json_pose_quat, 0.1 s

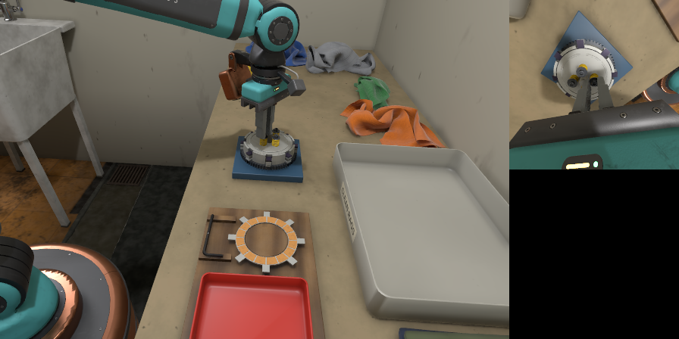R 682 -7 94, 0 0 -100, -87 -50 0, 14. Camera 421 -573 460, 31 73 -61, 93 -37 4
{"arm": {"position": [0.682, -0.007, 0.094], "rotation": [0.000, -0.865, 0.501, 0.000], "gripper": 0.014}}

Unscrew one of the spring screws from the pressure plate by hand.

{"arm": {"position": [0.681, -0.007, 0.094], "rotation": [0.000, -0.678, 0.735, 0.000]}}
